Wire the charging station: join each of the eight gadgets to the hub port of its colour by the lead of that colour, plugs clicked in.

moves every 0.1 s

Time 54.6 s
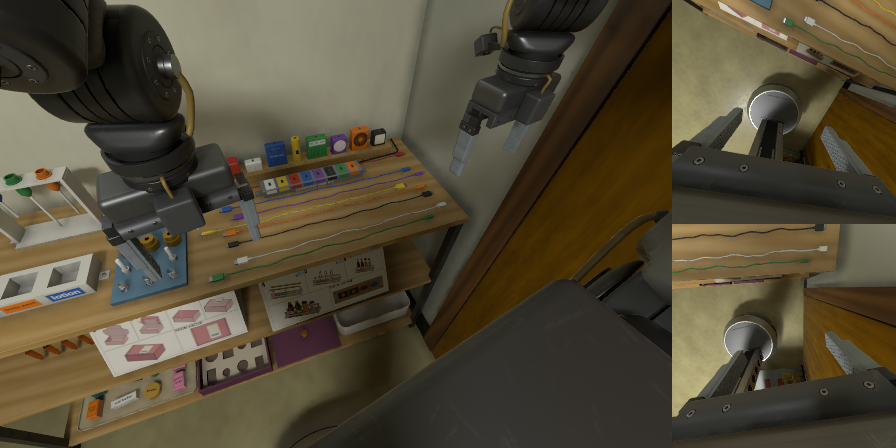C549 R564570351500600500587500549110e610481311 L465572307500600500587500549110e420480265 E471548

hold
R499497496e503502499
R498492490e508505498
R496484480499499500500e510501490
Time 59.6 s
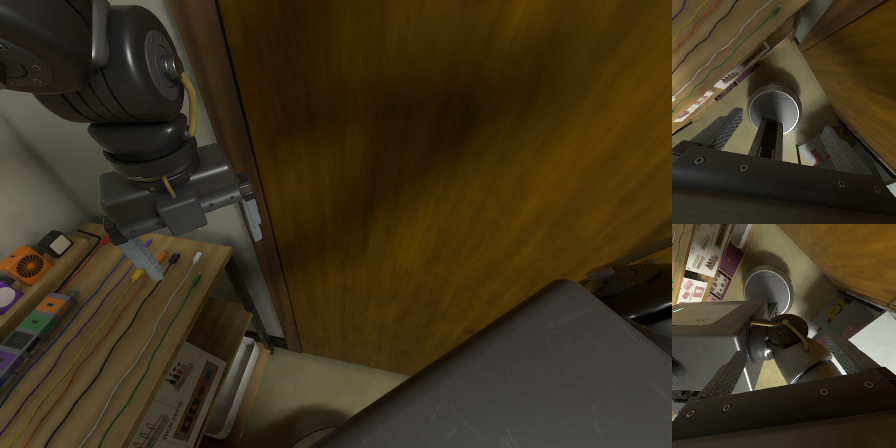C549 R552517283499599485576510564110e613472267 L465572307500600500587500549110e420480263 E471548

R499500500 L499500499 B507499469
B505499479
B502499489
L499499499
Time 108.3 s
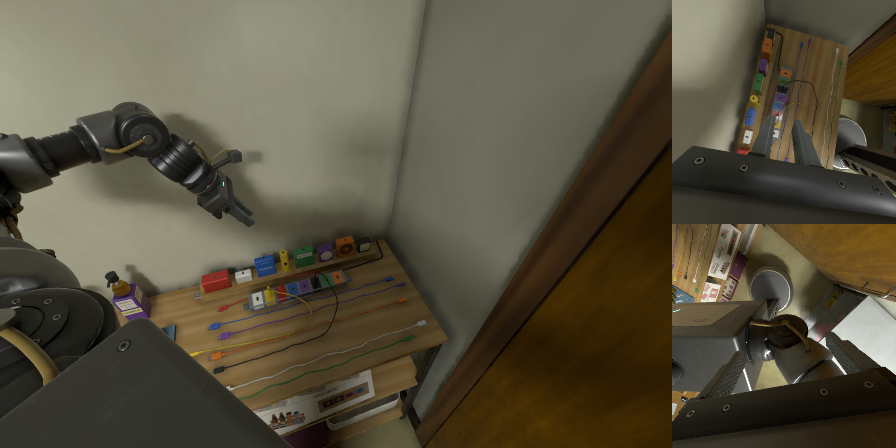C542 R571520211487599494591510460110e586474148 L452617390547587516532500405025e380551332 E534542

hold
hold
hold
hold
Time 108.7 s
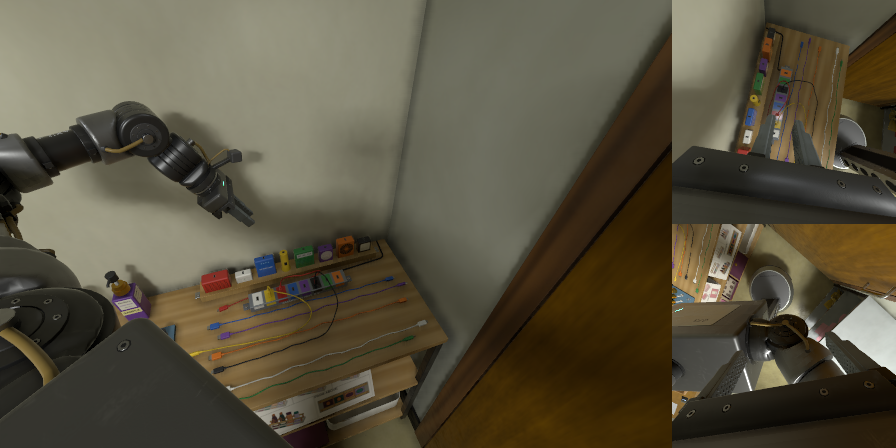C542 R571520211487599494591510460110e586474148 L452617390547587516532500405025e380551331 E534542

B494500500
B480500500
B464500500
B453500500
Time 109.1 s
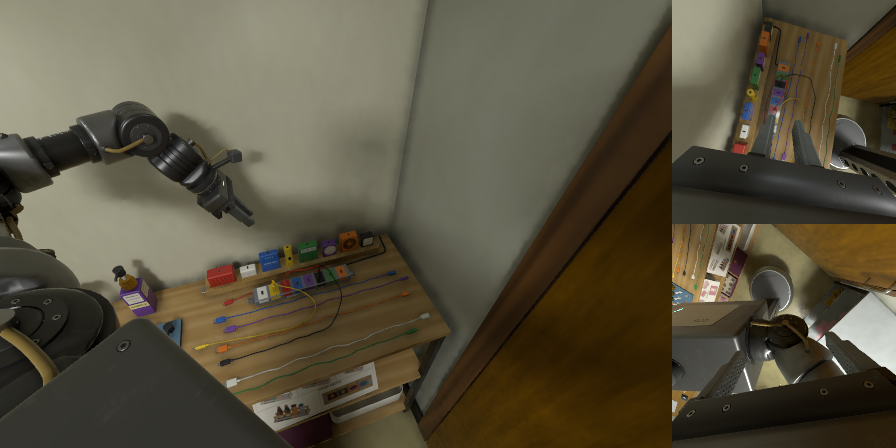C543 R571520211486599494591510460110e586474148 L452618389547587515532499405025e380551331 E534542

B451500500
B459500500
B473500500
hold
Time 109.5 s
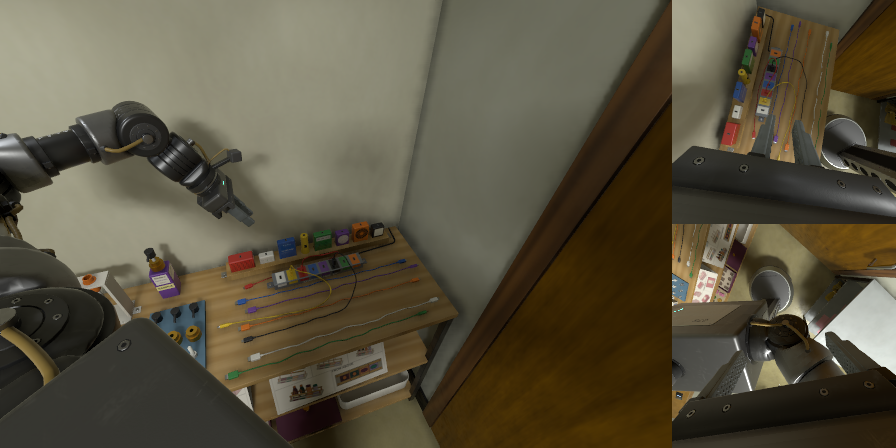C542 R571519211487599495591510460110e588475151 L453616391548586517532501405025e382551335 E534542

B500500504
B503500511
B503500518
B503500525
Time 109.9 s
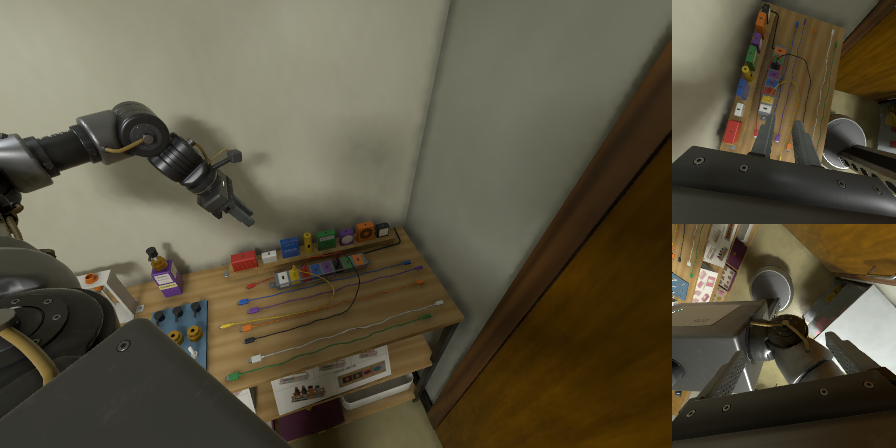C542 R571520211486599494591510460110e584474146 L452617389547587515532500405025e380551331 E534542

L495497494 B503500531
L497499498 B504500537
B505500542
B506500548
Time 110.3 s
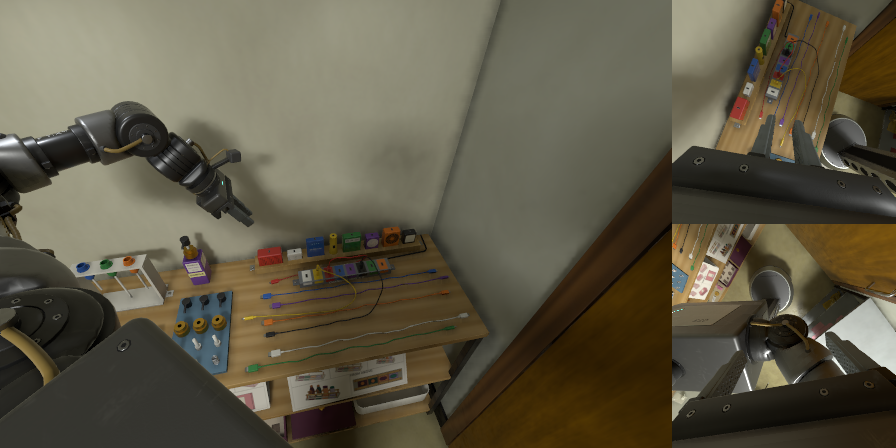C542 R571520211487599495591510460110e584474146 L452617390547587516532500405025e381551333 E534542

R502500503 B507500554
B508500559
L497499498 B508500564
B508501569
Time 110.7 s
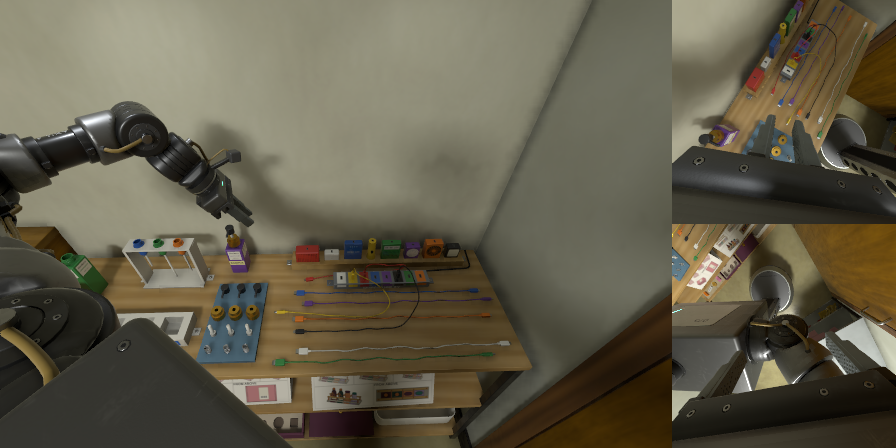C542 R571519211487599494591510460110e584474146 L452617390547587516532500405025e383551334 E534542

R501500501 B509501573
L501500500 B510501575
B510501578
B510501582
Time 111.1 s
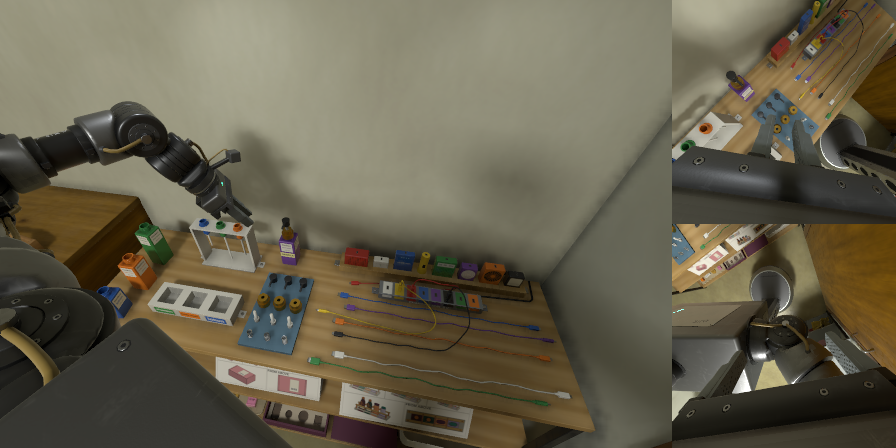C542 R571520212486599494591510460110e583474145 L451617389547587516532500405025e382551334 E534542

B510501585
B511501586
B511501586
L500500500 B511501588
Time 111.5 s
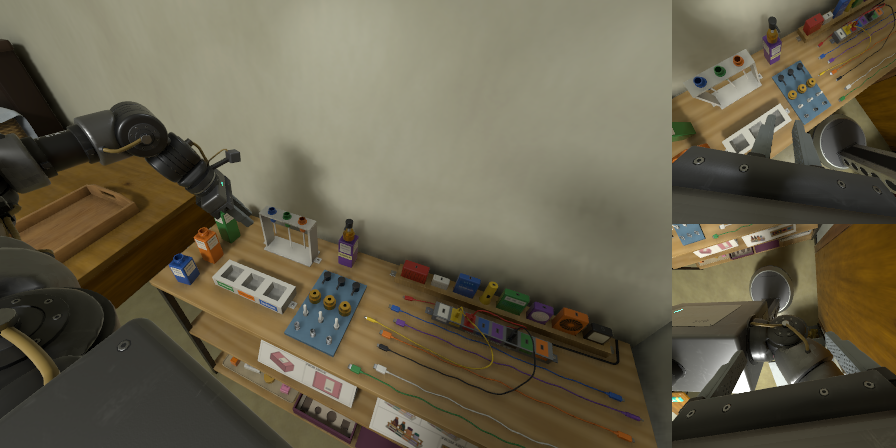C542 R571519212487599494591510460110e583474145 L452617389547587516532500405025e383551334 E534542

L500500500500499500500 B511501588
B511501587
B511501588
B510501586
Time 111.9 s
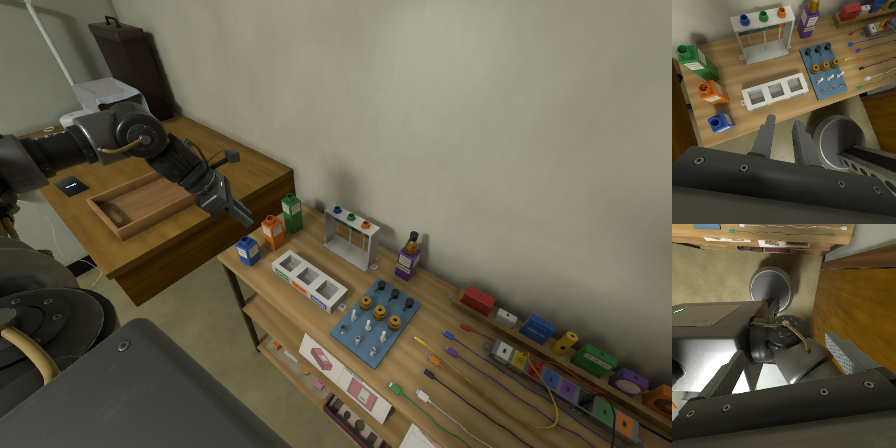C542 R571520212486599494591510460110e583474145 L451617389547587516533500406025e382551334 E534542

B510501586
B510501584
B510501582
L501499500 B510501579
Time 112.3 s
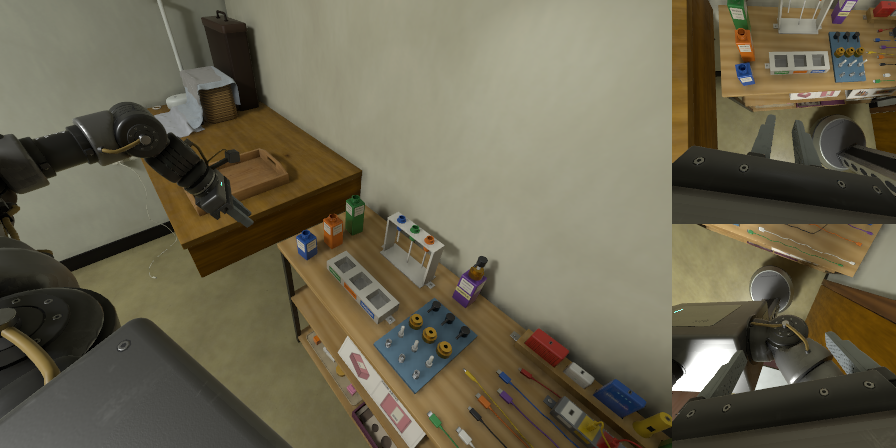C542 R571520212486599494591510460110e583474145 L451617389547587516533500406025e382551334 E534542

B509501574
B509501570
B508501566
B508501562
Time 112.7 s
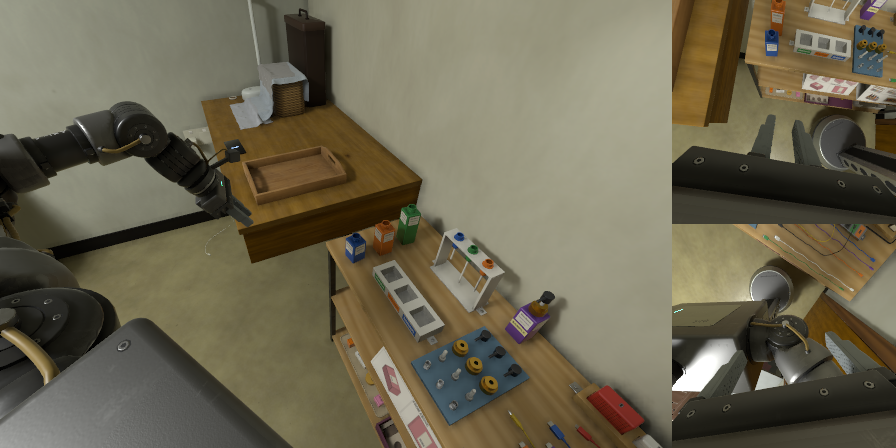C542 R571520212486599494591510460110e584474146 L451617389547587516533500406025e382551333 E534542

R500500499 L501500500 B507501556
B506501551
B505501546
B505501540
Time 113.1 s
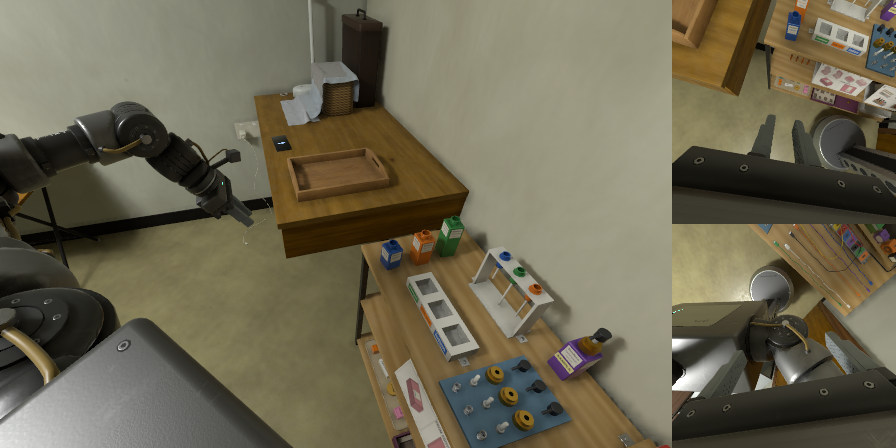C542 R571520211486599494591510460110e584474146 L452617390547587516533500406025e381551332 E534542

L500500499500501500500 B504501535
L501500500 B503501528
R500500499 B503501522
B502501515
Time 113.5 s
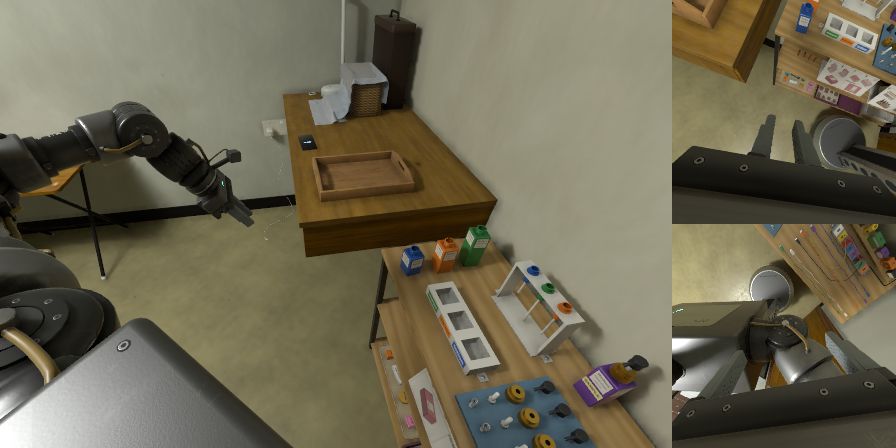C542 R571520211487599494591510460110e585474147 L452617390547587516532500405025e380551332 E534542

L501499500 B501501509
hold
hold
hold
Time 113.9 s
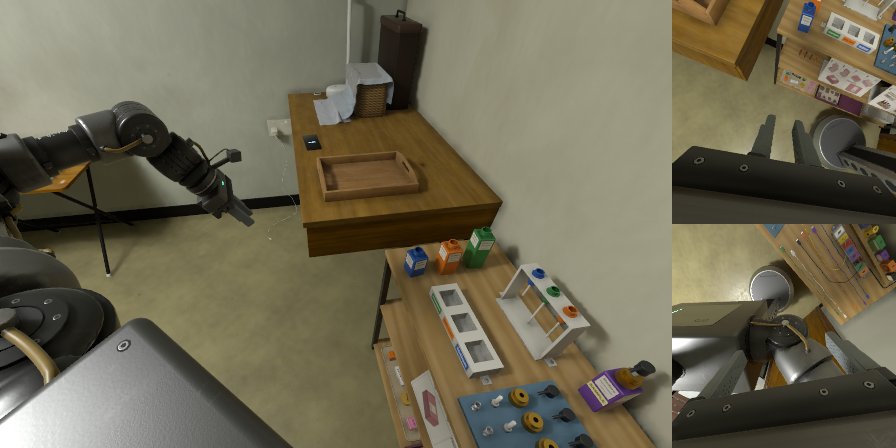C542 R571520211487599494591510460110e586474148 L452617390547587516532500405025e380551331 E534542

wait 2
B500500500 E495500
E479502
E452506
E419511
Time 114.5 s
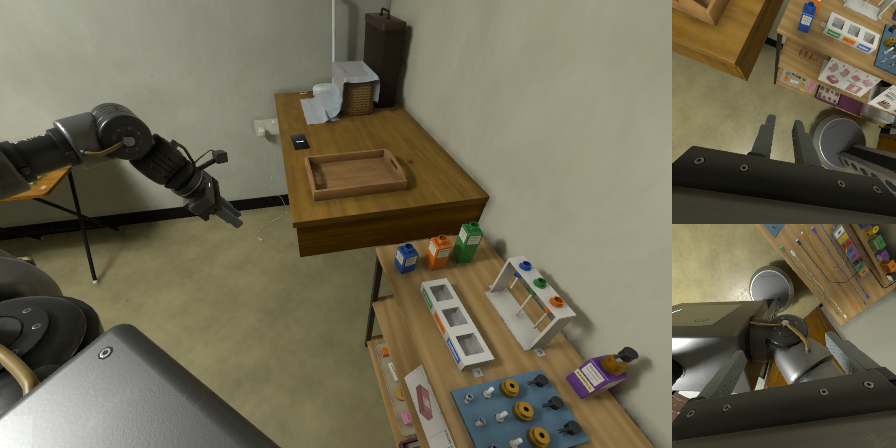C543 R572519216487599493594510467110e591474154 L441617386546587519539500408025e373551323 E530542

E388516
E362519
E346521
E338522
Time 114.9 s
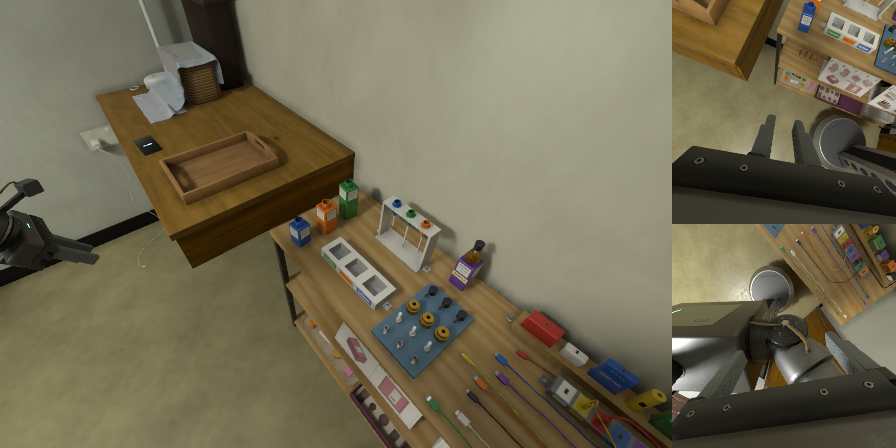C547 R571518253492599488598510518110e618473208 L372615335531587539579500439025e345550246 E500547

E341522
E354520
E376517
E406513
